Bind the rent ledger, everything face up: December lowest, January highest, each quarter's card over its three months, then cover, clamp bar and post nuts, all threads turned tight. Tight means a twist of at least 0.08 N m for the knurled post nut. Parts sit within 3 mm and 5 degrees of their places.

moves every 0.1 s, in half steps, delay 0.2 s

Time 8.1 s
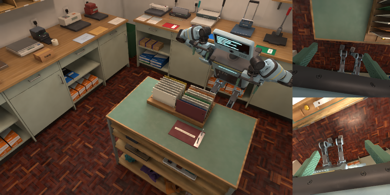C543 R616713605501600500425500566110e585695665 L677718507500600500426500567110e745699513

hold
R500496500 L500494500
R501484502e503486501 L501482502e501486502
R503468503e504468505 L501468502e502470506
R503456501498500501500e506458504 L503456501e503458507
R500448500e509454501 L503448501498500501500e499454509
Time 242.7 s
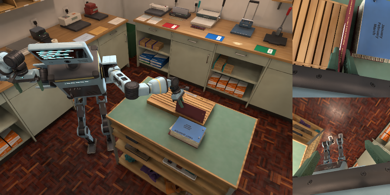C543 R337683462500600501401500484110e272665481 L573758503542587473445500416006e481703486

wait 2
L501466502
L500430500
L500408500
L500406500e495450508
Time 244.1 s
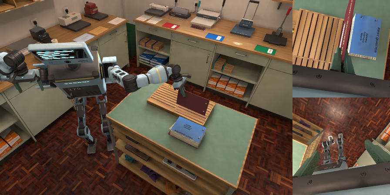C543 R337683462500600501401500484110e272665481 L573731503542587473445500416004e479689489

L495498481529498487500
L495498481532498483500
L495496481534498483500
L493496481533496485500
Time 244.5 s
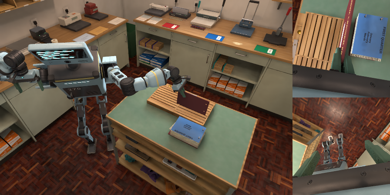C543 R337683462500600501401500484110e272665481 L572731501547587486447515417004e475695484

L495496481532496483500
L495494481532498483500
L495494481533498485500e470548488
L495494481535498485500e473546491
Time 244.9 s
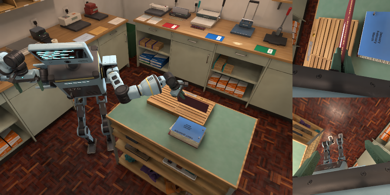C543 R337683462500600501401500484110e272665481 L571730497558581509452542423004e467706479

L494494479534498483500
L492496479532498483500
L492502473532500483500
L490510469532502483500
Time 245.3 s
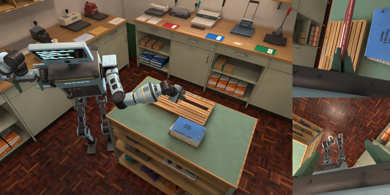C543 R337683462500600501401500484110e272665481 L570729493566569529460566436004e461717477

L490522463534504483500
L488530457534506483500
L486542452532508483500
L484550446530512484500
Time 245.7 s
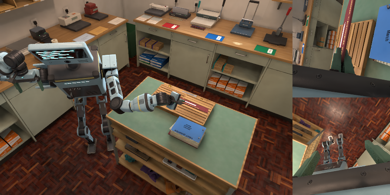C543 R337683462500600501401500484110e272665481 L568731486574551544469584455004e457731478

L483558444531514486500
L483564444531512486500
L485572450530510484500e498558529
L488574457530508484500e507550529
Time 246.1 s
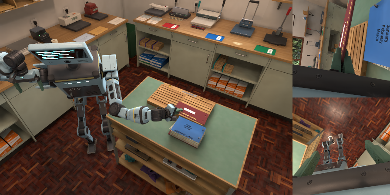C543 R337683462500600501401500484110e272665481 L564742475583530547477595479004e453746482

L492562469525506486500
L495546481518502491500
L496524491509502495500
hold
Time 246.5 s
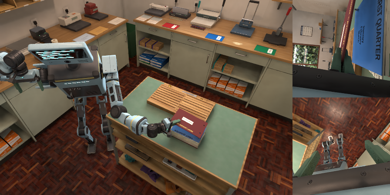C543 R337683462500600501401500484110e272665481 L562757465588510547487599502004e454757488

L500500500500500500500
hold
L501498502
hold
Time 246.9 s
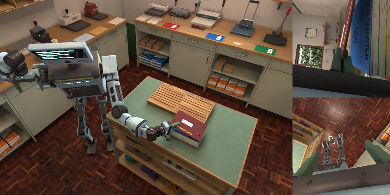C543 R337683462500600501401500484110e272665481 L561760464588507546489599506004e455759490

L500500500
L502508499
L502516499
L502522499
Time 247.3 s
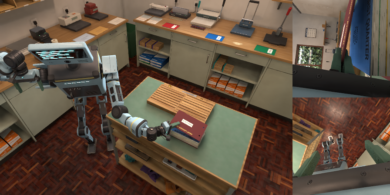C543 R337683462500600501401500484110e272665481 L561760464588507547489599506004e455759490

L500522500499500498511
L500514500
L500506500
hold
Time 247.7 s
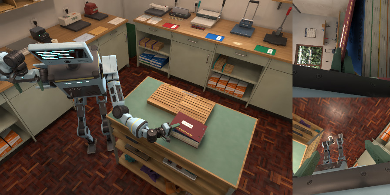C543 R337683462500600501401500484110e272665481 L562765464588507547489599506004e457760491

hold
hold
hold
hold
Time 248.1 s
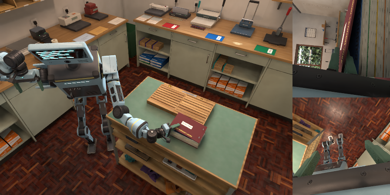C543 R337683462500600501401500484110e272665481 L562765464588506547490599506015e457760491

L470500484
L438500468
L420502458
L422502459499500503500e451494484
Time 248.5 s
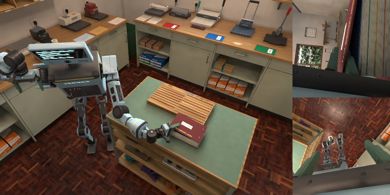C543 R338683462500600501401500484110e272665481 L560765463588506547490599506015e456760491

L444502470495498508500e461484483
L468498484490496514500e476478481
L487498494484496521500e484472480
L495498498480494525516e490464478
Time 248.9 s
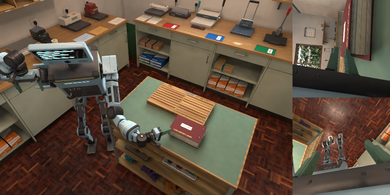C543 R337683462500600501401500484110e272665481 L544766455588510547487599504015e446759488

L498496501478494528500
L497496499479494529500
L497496499477494530500
L496494500477494530500
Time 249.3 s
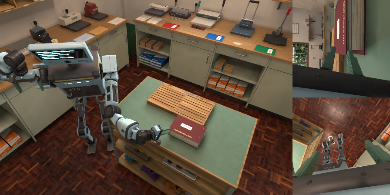C543 R337683462500600501401500484110e272665481 L542765454582531547470595490031e443752483

L496496500479494529500
L496494501479492529500
L495494510478492528500
L493492522477490528500
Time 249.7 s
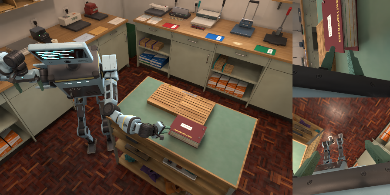C543 R337683462500600501401500484110e272665481 L541764454571556543450583474031e444742479

L490490536477488528500
L491484550478488528500e496454489
L488484564480488527500
L489484573478486526500
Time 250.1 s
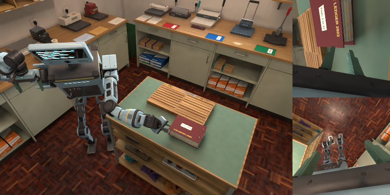C543 R337683462500600501401500484110e272665481 L540762458553576536437564456031e445734476

L488488580478488528500
L488490586478492528500
L488496592478498528500
L488500597479500529500e539458502
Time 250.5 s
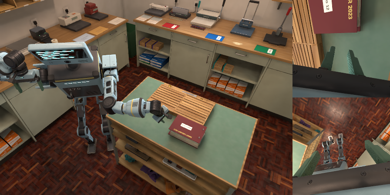C543 R337683462500600501401500484110e272665481 L538760471536589528432545443031e445725474

L488504597479502529500e552458506
L487508595478502528500e557464510
L489510579483500522500e552474512
L493506554489500515500
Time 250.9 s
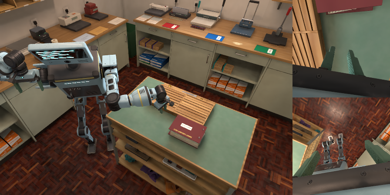C543 R337683462500600501401500484110e272665481 L535759494513599510425516436031e453716475

L495504527495500508500
hold
L500500500
hold
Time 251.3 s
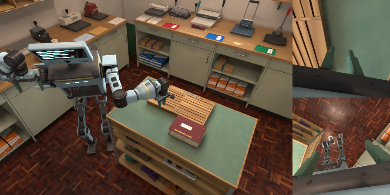C543 R337683462500600501401500484110e272665481 L533761507501600500423500436031e462712477

hold
B497501498
B492503495
B485505491
B479507487
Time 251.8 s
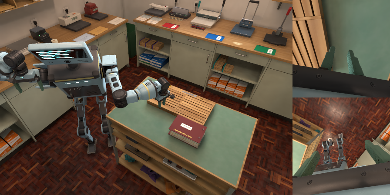C543 R337683462500600501401500484110e272665481 L533761507501600500423501436031e462712477

B474508483
B469510479
B463512476
B458515473
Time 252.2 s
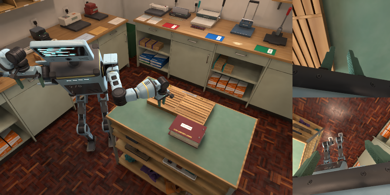C543 R335683472500600501401500488110e270665494 L532761510501600500421501439031e460712483

B454516470
B450518467
B446519465
B443520462
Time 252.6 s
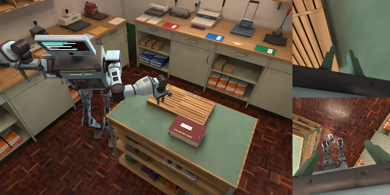C543 R331683494500600501400500496110e268665521 L531761515501600500416501445031e457712494

B440521460
B437523458
B435524457
B434524456
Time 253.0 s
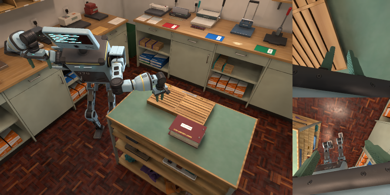C543 R328683525500600501400500508110e269665559 L529761523501600500411501455031e453712511

B433524456
B432524455
B431525455
B431525455
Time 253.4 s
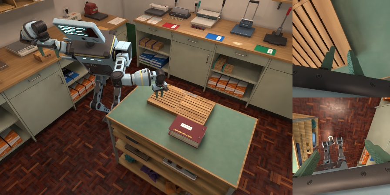C543 R330683561500600501402500521110e276665603 L529761533501600500405501468031e452712530

B433524456
B435523457
L499500498 B436523458
B438522459
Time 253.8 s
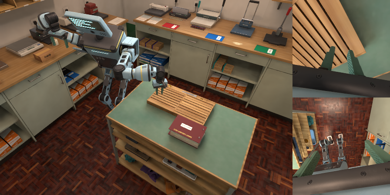C543 R337683598500600501406500534110e289665647 L530761543501600500402501481031e454712551

B441521461
B445520464
B448518466
B452517468
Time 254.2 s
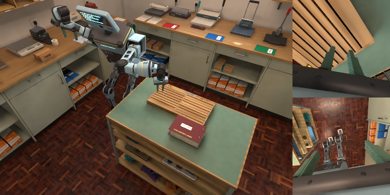C543 R348683631501600501411500546110e306665685 L532760552501600500400501493031e457712569

B457515471
B462513475
B466511479
B472509482
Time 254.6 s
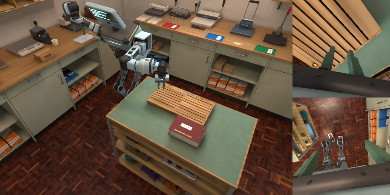C543 R359683655501600501416500554110e323665713 L535760558501600500400501503031e462712583

B477508485
B483506488
B489504492
B495501497
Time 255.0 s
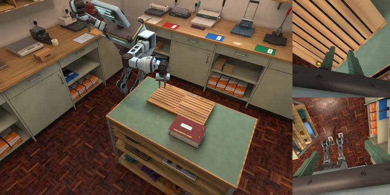C543 R367683669501600501419500559110e334665728 L536760562501600500400501509031e465712591

hold
hold
hold
hold
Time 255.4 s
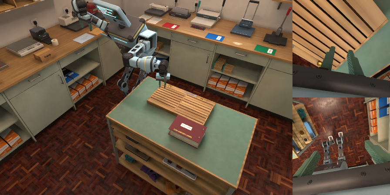C543 R368683672501600501420500560110e336665732 L537761563501600500401501510031e466712593

hold
hold
hold
hold
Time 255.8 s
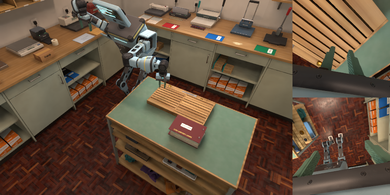C543 R368683672501600501420500560110e336665732 L537761563501600500401501510031e466712593

B499501499
B497503498
B495505496
B493506495
B491508493
B490509492
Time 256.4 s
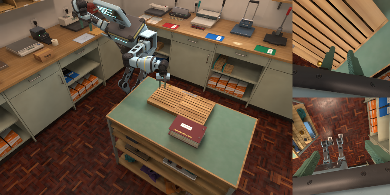C543 R369683672501600501420500560110e338665733 L537761562501600500401501511031e467712593

B488511490
B486513489
B484515487
B483516486
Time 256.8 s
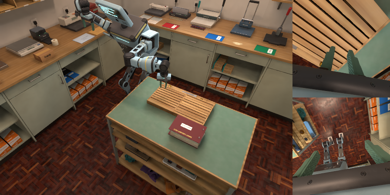C543 R374683676501600501422500562110e344665737 L539761562501600500401501513031e469712594

B481518485
B479519484
B478521482
B476522481
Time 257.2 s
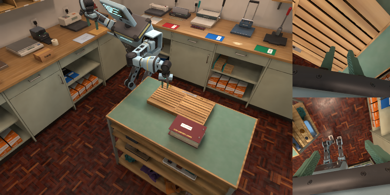C543 R382683682501600501425500566110e355665744 L543760560501600500402501517031e474712596

B474524480
B473525478
B472527477
B471528476
